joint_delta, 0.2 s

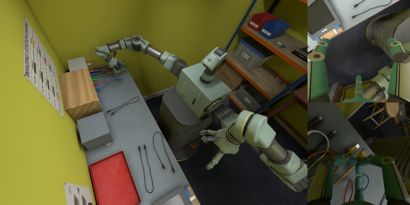R joints 107 67 -120 62 -134 150 6, 353 -575 844, -53 14 -84, -19 94 27, 4, tips 0 -13 132, 8 5 131, -6 5 133. L joints 154 63 -103 115 -114 160 -101, 270 334 1126, 0 0 -100, 0 -100 0, 142, tips 0 82 147, 71 -41 147, -71 -41 147. Torso joints 222. Base. Camera 630 328 1714, -34 -45 -82, -86 49 9

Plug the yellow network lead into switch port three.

R500500500500500500500497t500501499i499500500m502498498 B500500500
